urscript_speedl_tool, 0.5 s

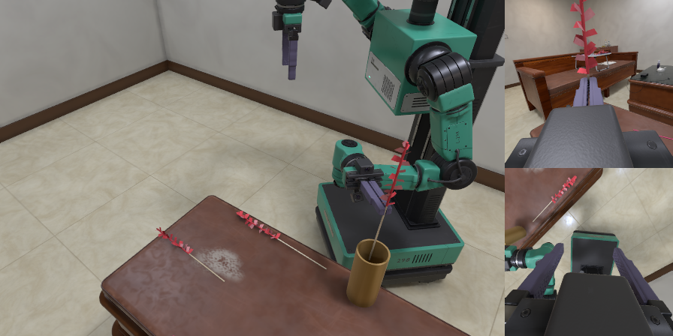R 81 369 870, 0 100 0, -10 0 100, 80. L 247 518 509, 10 -14 -99, -100 0 -10, 2. Camera 812, -2 62 78, 100 3 0

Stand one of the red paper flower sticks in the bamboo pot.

speedl(in_tool([0.000, 0.000, 0.000, 0.00, 0.00, 0.00]), a=5) # right
rq_move(0) # right
speedl(in_tool([-0.174, 0.001, -0.004, -0.01, -0.16, 0.00]), a=5) # left
rq_move(255) # left
